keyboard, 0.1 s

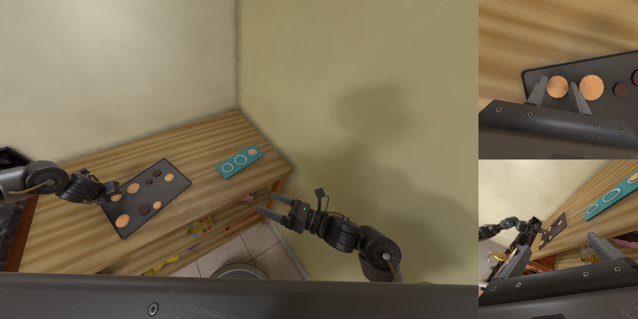R 97 492 224, -85 17 50, 50 57 65, 110. L -531 623 317, -18 92 35, 90 1 45, 42. Base. Camera 648, 0 77 64, 100 0 0

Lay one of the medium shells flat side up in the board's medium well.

L> r3 x1
